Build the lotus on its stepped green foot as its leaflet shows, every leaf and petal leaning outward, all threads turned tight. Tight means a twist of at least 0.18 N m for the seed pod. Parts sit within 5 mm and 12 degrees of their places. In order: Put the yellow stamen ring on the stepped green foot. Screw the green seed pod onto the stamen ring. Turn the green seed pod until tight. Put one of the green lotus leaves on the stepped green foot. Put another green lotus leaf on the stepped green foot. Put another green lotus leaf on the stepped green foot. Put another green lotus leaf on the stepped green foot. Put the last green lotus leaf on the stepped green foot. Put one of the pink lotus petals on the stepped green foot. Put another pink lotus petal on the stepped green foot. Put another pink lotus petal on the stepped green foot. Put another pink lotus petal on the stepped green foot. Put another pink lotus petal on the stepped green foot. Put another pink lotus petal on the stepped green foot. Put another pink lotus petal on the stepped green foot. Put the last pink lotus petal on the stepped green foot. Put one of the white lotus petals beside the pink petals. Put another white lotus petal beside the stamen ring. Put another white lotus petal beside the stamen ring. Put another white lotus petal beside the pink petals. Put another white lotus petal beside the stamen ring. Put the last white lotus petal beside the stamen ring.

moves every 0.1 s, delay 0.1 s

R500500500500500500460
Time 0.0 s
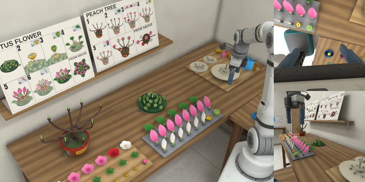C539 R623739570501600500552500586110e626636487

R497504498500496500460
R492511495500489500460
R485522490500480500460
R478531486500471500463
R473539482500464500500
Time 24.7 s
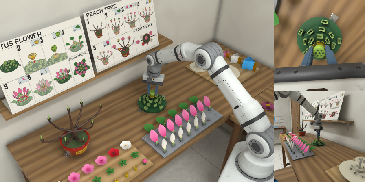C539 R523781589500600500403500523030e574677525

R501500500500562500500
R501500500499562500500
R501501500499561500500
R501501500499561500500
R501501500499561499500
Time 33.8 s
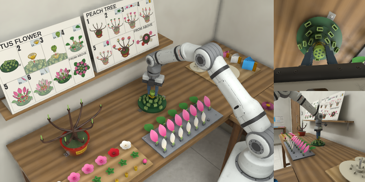C539 R523782589500600500590500456030e574677525

R500500499500562500500
R500500499500562500500
R500500499500561500500
R500500499500561500500
R500500499500561500500
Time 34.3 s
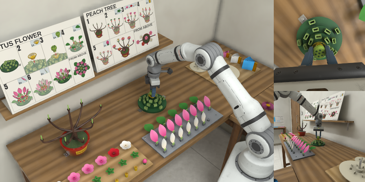C539 R523782589500600500506500400030e574677525

R500500500499562500500
R500500500499549500500
R500500500500527500500
hold
hold
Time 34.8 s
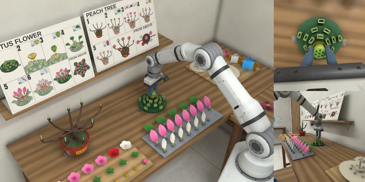C539 R523782589500600500435500424030e574677525

hold
R500500500500500500510
R500500500500500500507
hold
hold
R500499500500487500500
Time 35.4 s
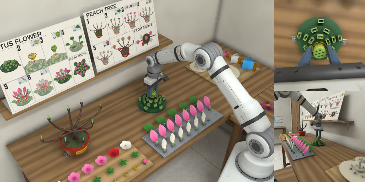C539 R523782589500600500435500424040e574677525

R500499500500465500500
R500499500500447500500
R500500500500440500500
R500500500500438500500
R500500500500438501500
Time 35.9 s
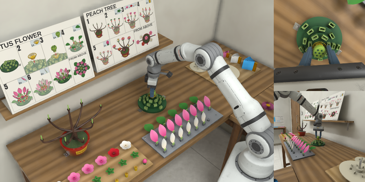C539 R523782589500600500490500400037e574677525

R500500499500438501500
R501500500500439500500
R501500500500439500500
R500499500500439500500
R500499500500438500500
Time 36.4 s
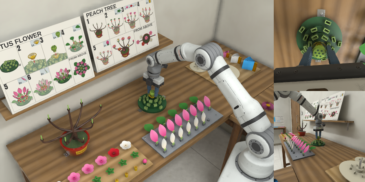C539 R523782589500600500582500443037e574677525

R500499500501438500500
R500500500500439500500
R500500499500439500500
R500500500500439500500
R500500500500438500500
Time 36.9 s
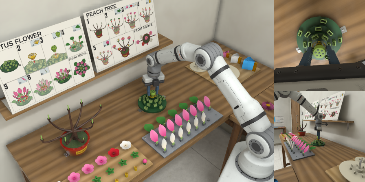C539 R523782589500600500594500533037e574677525

R501500500500438500500
R500500500500439500500
R500500500500439501500
R500499500500439501500
R501500500501438500500
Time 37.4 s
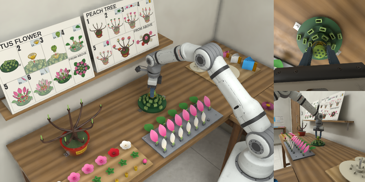C539 R523782589500600500507500600037e574678525

R500499500501438500500
R500500499500438500500
R500500500500439500500
R501500500500439500500
R500499500500439501500
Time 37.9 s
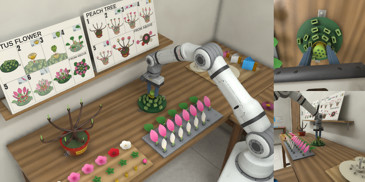C539 R523782589500600500416500555037e574677525

R500500500500439501500
R500500500501439501500
R500500500501451500500
R500499500500473500500
hold
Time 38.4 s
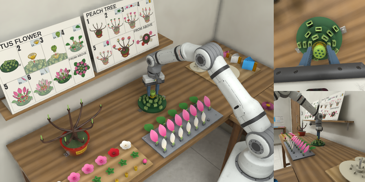C539 R523782589500600500409500459037e574677525

hold
hold
R500500499500500500493
hold
hold
R500499500500500500493
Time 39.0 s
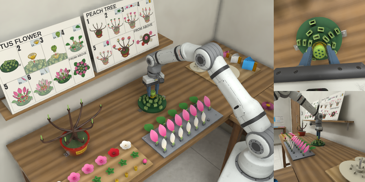C539 R523782588500600500412500452034e574677525

hold
R500499500500500500493
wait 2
R500499500500504500500
R500499500500524500500
R500499500500545500500
R500500500500558500500
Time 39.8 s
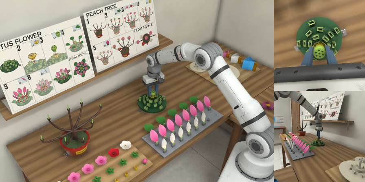C539 R523782589500600500410500456030e574677525

R500500500500561499500
R500500500500562499500
R501500500500562499500
R501500500499562499500
R501500500499561500500
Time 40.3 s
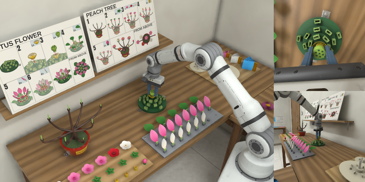C539 R523782589500600500420500560030e574677525

R501500500499561500500
R501500500499562499500
R501500500499562499500
R501500500499562500500
R501500499499561500500
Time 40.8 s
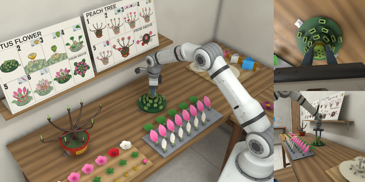C539 R523782589500600501513499599030e574677525

R501500499499561500500
R501500499499562500500
R501500499499562500500
R501500499499562500500
R501500499499561501500
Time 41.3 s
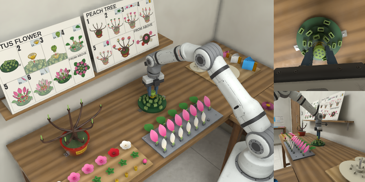C539 R523782589500600501593499537030e574677525

R500500499499561501500
R500500499499562501500
R500500499499562501500
R500500499500562500500
R500500499500561500500
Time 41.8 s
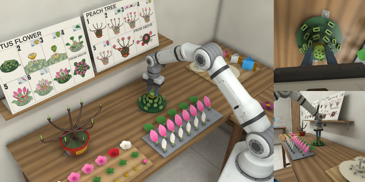C539 R523783589500600500584500446030e574678525

R500500499500561500500
R500500499500561500500
R500500499500562500500
R500500500500562500500
R500500500500558500500
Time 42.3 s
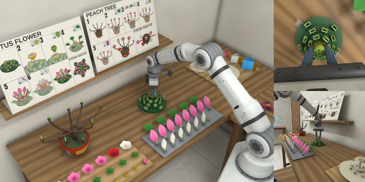C539 R523783589500600500485500401030e574677525

R500500500500538500500
R500500500500516500500
hold
hold
R500500500500500500510
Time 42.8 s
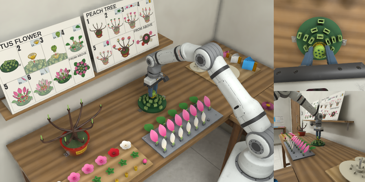C539 R523783589500600500435500424030e574677525

R500500500500500500507
hold
hold
R500499500500496500500
R500500500500475500500
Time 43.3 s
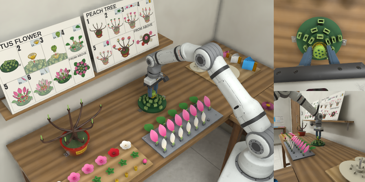C539 R523783589500600500435500424037e574677525

R500500500500452500500
R500500500500439500500
R500499500500436500500
R500499500500435500500
R500500500500435500500
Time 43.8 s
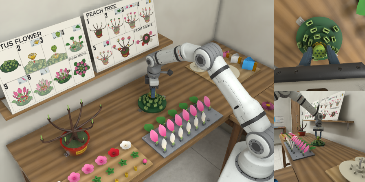C539 R523783589500600500516500401037e574677525

R500500500500435500500
R500500500500435500500
R500500500500435500500
R501500500500435500500
R501500500500435500500
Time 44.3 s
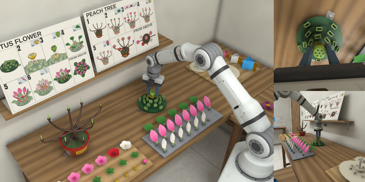C539 R523783589500600500596500471037e574678525

R500499499500439500500
R500499499500460500500
R500500500500483500500
hold
R500500500
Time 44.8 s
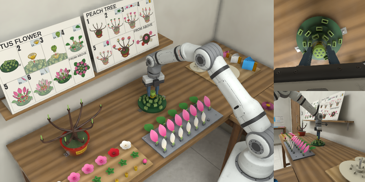C539 R523783589500600500592500539037e574677525

hold
hold
R500500500500500500493
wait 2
R500499500500500500493
hold
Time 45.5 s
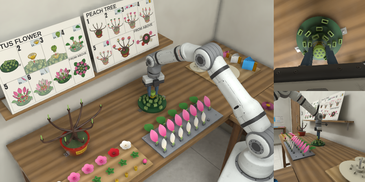C539 R523783589500600500592500539031e574677525

R500499500500500500493
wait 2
R500499500500503500500
R500499500500520500500
R500499500500539500500
R500499500500550500500
R500499500500552500500
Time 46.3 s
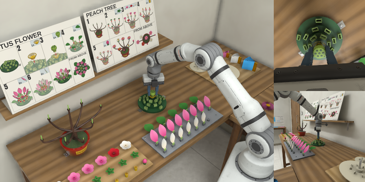C539 R523783589500600500600500505030e574678525

R500499500500552500500
R500499500500552500500
R501499500500553500500
R501500500500553500500
R501500500500553500500
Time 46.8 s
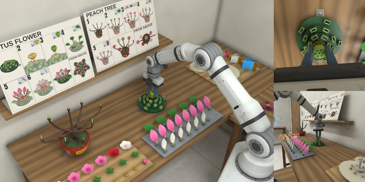C539 R523783589500600500566500425030e574677525

R501500500500549500500
R501500500500533500500
R500500499500515500504
hold
hold
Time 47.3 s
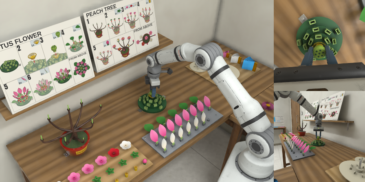C539 R523783589500600500518500402030e574677525

hold
hold
hold
R500500500499501500530
hold
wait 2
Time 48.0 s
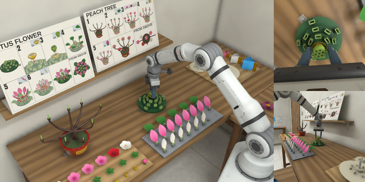C539 R523783589500600500517500401048e574678526

hold
hold
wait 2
R500490499
R502481499501498500500
R512481499502488501500
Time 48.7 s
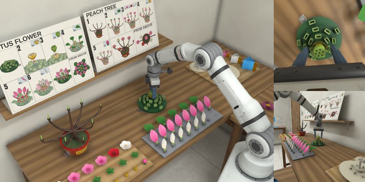C539 R523781589500600500517500401060e574677525

R525489498502475502500
R538496498503462502500
R546499497504454501500
R550502497505449500500
R551503497505448500500
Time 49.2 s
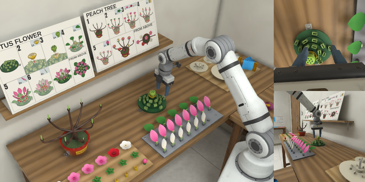C539 R536777588497600504559505420060e583667522

R551504497506447499500
R551505496507448499500
R551506496507448498500
R550506497507448497500
R549507497508449497500
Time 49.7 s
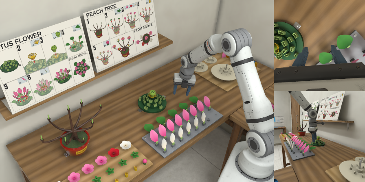C539 R564779586492599510600508506060e597657519

R545509497508453497500
R535511498506464497500
R522512499504476497500
R510509500502488498500
hold
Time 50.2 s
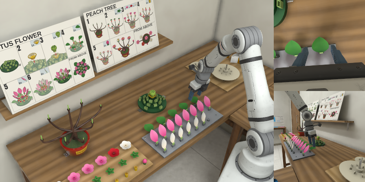C539 R582784585489598514577500564060e607654520

hold
hold
R499506502501501500500
R498512503
R497516503501500501500
R498514502
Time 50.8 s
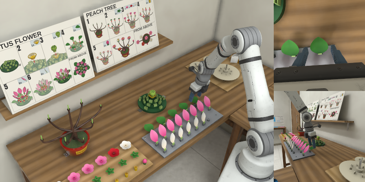C539 R582787585489598515577499564060e607656521

R499509501
hold
hold
hold
R501500500500500500497
hold
